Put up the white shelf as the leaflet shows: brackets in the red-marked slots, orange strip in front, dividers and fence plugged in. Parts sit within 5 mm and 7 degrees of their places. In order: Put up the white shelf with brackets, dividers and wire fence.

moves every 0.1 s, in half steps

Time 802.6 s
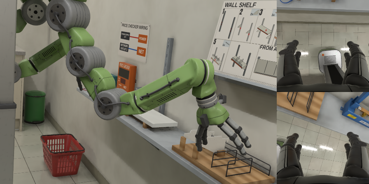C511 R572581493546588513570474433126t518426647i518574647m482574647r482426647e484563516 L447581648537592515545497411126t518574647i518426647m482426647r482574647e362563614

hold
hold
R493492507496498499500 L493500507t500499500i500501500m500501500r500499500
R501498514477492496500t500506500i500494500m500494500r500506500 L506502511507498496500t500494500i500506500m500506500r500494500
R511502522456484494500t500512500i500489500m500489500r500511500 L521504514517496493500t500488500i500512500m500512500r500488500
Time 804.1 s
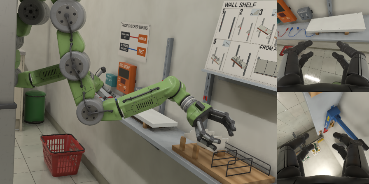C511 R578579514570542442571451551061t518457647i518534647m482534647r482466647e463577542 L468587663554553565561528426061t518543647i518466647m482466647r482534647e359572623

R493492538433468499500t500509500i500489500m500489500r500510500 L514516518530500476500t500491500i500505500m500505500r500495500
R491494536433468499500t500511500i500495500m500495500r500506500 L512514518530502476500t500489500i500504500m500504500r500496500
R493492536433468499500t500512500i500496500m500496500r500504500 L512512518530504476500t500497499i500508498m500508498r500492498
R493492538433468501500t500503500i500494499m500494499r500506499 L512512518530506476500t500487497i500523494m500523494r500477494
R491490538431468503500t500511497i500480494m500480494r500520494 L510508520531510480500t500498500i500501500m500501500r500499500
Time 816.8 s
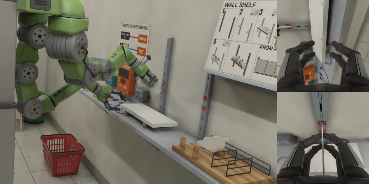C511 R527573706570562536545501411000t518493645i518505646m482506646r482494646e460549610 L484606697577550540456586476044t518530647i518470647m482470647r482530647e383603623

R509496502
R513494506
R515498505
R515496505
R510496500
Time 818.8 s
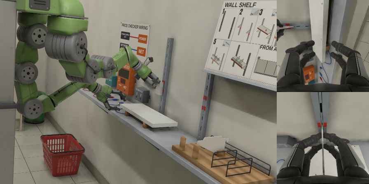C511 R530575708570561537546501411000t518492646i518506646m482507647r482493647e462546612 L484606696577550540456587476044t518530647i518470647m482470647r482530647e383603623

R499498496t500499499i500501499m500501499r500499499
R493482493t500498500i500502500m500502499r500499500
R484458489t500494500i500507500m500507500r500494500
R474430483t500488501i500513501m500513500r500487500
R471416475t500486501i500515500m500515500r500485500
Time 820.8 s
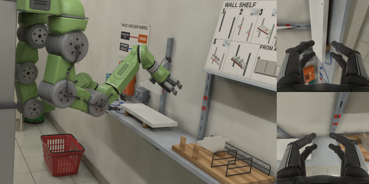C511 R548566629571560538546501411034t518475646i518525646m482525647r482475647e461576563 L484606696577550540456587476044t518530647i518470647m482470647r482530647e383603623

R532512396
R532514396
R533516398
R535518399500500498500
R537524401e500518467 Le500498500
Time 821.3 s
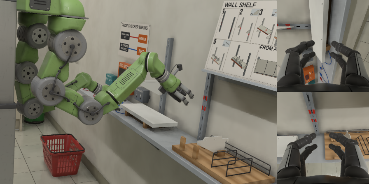C511 R558570601571559538546501411034t518475646i518525646m482525647r482475647e459580551 L484606696577550540456587476044t518530647i518470647m482470647r482530647e383603623

R538532403e500518471
R541536408500500498500e501514473
R543546418e504516477 Le502500502
R545550430500502498500
R540550443500502498500
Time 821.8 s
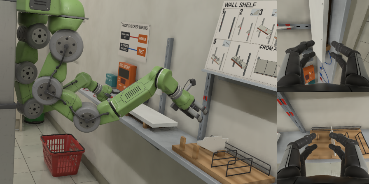C511 R570581578571559538547501412034t518475646i518525646m482525647r482475647e460585544 L484606696577550540456587476044t518530647i518470647m482470647r482530647e383603623

R534544455499500496500
R526536466
R519526474
R509514484
hold
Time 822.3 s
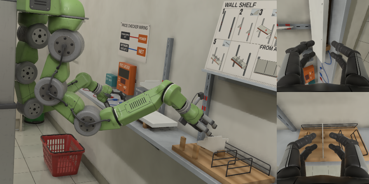C511 R577591569572558538547500412034t518475646i518525646m482525647r482475647e461587541 L484606696577550540456586476044t518530647i518470647m482470647r482530647e383603623

hold
hold
R498498500
hold
R498500502
hold
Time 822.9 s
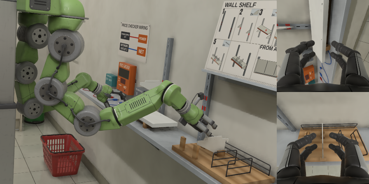C511 R577591570572558538547500412034t518475646i518525646m482525647r482475647e461587542 L484606696577550540456586476044t518530647i518470647m482470647r482530647e383603623

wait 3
R498498500
hold
hold
R512512508t500502500i500498500m500497500r500503500
R525526515502498500500t500505500i500496500m500495500r500506500
R530534517m500495500
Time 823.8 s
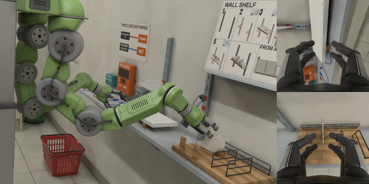C511 R579593571572558538547500412032t518476646i518524646m482523647r482476647e463587542 L484606696577550540456587476044t518530647i518470647m482470647r482530647e383603623

R530536517t500505500i500496500m500495500r500506500
R530538517t500505500i500496500m500495500r500506500
R530536517t500505500i500496500m500495500r500506500
R525530513t500505500i500496500m500495500r500506499
R518524511t500505500i500496500m500495500r500506499
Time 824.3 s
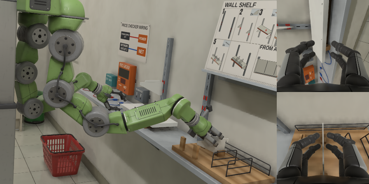C511 R588604576572557539547500412016t518485646i518517646m482515647r482486647e469587544 L484606696577550540456586476044t518530647i518470647m482470647r482530647e383603623

R509514506t500505500i500496500m500495500r500505500
Rt500505500i500496500m500495500r500504500
Rt500505500i500496500m500495500r500504500
Rt500505500i500496500m500495500r500505500
Rt500504500i500496500m500499499
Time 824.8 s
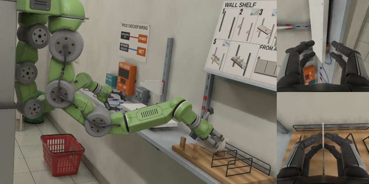C511 R590606577572557539547500412003t518493647i518512646m482509647r482492647e470587544 L484606696577550540456586476044t518530647i518470647m482470647r482530647e383603622

Rt500499500i500496500m500499499r500501500
Rt500501500i500499500m500496499r500503499
Rt500513493i500484492m500479490r500518490
Rt500524486i500470481m500466479r500533478
Rt500529479i500461471m500458468r500541468
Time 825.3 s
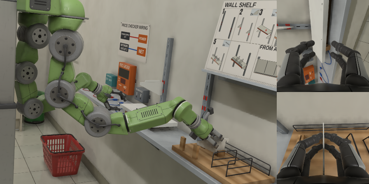C511 R590606577572557539547500412000t518496646i518509646m482508646r482495646e470587544 L484606696577550540456586476044t518530647i518470647m482470647r482530647e383603623

R498492500t500528481i500462473m500459469r500540469
R496466499m500459470
R492438502t500527482r500539470
R478426521
R460428545
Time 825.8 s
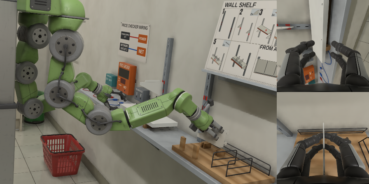C511 R588596579572557539547500412000t518496645i518509645m482507646r482495646e470585545 L484606696577550540456586477044t518530647i518470647m482470647r482530647e383603622

R449434563
R443442572498500498500
R442448577
R444452576
R449456580500500500500e493494528 Le500498502
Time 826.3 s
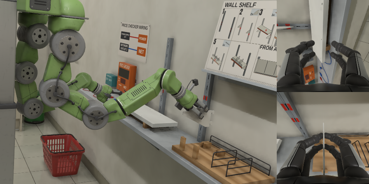C511 R573581598573557538547499412000t518496645i518509645m482507646r482495646e465583550 L484606696577550540456586476044t518530647i518470647m482470647r482530647e383603623

R453462581e498492531
R460472575e502490530
R469478567
R478484553
R484486542
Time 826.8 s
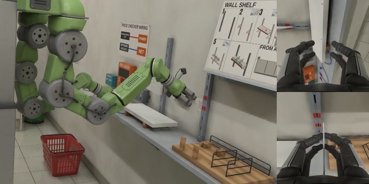C511 R564574616573557538547499412000t518496645i518509645m482507646r482495646e464580558 L484606696577550540456586476044t518530647i518470647m482470647r482530647e383602622

R496492531
R508494521
R517496515500500500500
R518498511
R511498504
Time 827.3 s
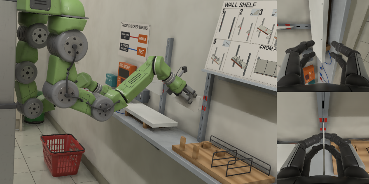C511 R567573623573558537547499412000t518496645i518509645m482507646r482495646e468578562 L484606696577550540456586476044t518530647i518470647m482470647r482530647e383602622

hold
hold
hold
hold
hold
hold
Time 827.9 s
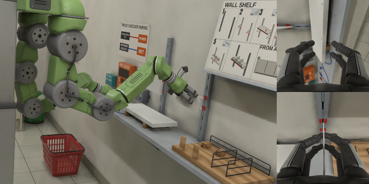C511 R567573623573557538547499412000t518496645i518509645m482507646r482495646e468578562 L484606696577550540456586476044t518530647i518470647m482470647r482530647e383602622

R498500498
hold
hold
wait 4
R502496502498498498500
R507494503
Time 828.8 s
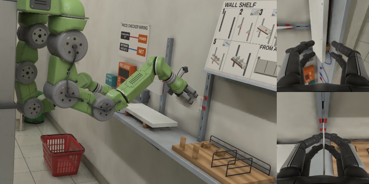C511 R567573624573557538547498412000t518496645i518509645m482507646r482495646e468578562 L484606696577550540456586476044t518530647i518470647m482470647r482530647e383602622

R509494504498498498500
R509494504
R507498503
R507498503
R509496504
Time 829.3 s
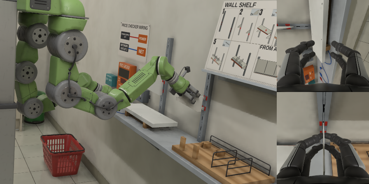C511 R570573625573557538548497412000t518496645i518509645m482507646r482495646e471577563 L484606696577550540456586476044t518530647i518470647m482470647r482530647e383602622

R511496506
R514498507
R514496507
R507498503
hold
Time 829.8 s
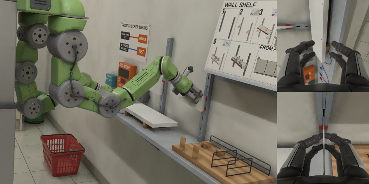C511 R574573627573557537548496412000t518496645i518509645m482507646r482495646e473575565 L484606696577550540456586476044t518530647i518470647m482470647r482530647e383602622

hold
R500498500
hold
R500504500
R500512500
R500516500t500526483i500462472
R500514500
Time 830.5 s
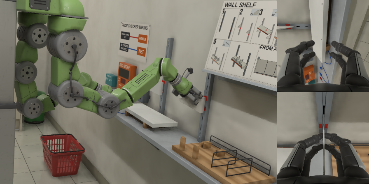C511 R574574627573558537548496412000t518496645i518509645m482507646r482495646e473576565 L484606696577550540456587476044t518530647i518470647m482470647r482530647e383602622

R500508500
hold
hold
L518510490503500495500
L537520480506500491500
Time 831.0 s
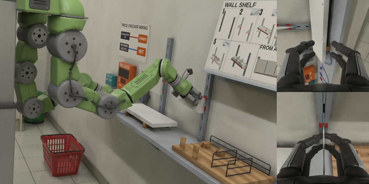C511 R573575627573557538548496412000t518496645i518508645m482507646r482495646e472576565 L484606696577550540456587477044t518530647i518470647m482470647r482530647e383602622

L542524475508500488500
L542524475506500487500
L542522477506500487500
L541522480507500486500
L537520482508500488500
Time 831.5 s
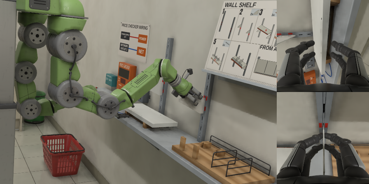C511 R573575627573557538548496412000t518496645i518508645m482507646r482495646e472576565 L498613690582537543467593483044t518530647i518470647m482470647r482530647e382603622

L536516489504500491500
L533510500503500493500
L531504510503502495500
L529502513501502496500
L525500513501500496500
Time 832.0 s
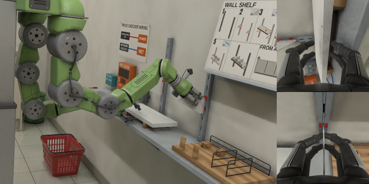C511 R573575627573557538548496412000t518496645i518508645m482507646r482495646e472576565 L507615691585530544473595486044t518530647i518470647m482470647r482530647e387604625

L514500507
hold
hold
hold
hold
R500504500t500514493i500478489m500477488r500522488 L500498498503500495500t500494500i500505500m500505500r500495500
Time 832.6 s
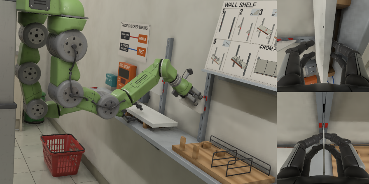C511 R573575627573557538548497412000t518496645i518508645m482507646r482495646e472576564 L509615692585529544474596487044t518530647i518470647m482470647r482530647e389604626

Rt500499500i500499500m500499500r500501500 L498498498504500491500
R500502500i500501500m500501500r500499500 L498498498503500493500t500494500i500505500m500505500r500495500
Rt500499500i500501500m500501500r500499500 Lt500499500i500505500m500505500r500495500
R500502500t500499499i500501499m500501499r500499499 L500496500502500498500i500505500m500505500r500499500
R498500498t500498499i500502499m500502499r500498499 Li500505500m500505500
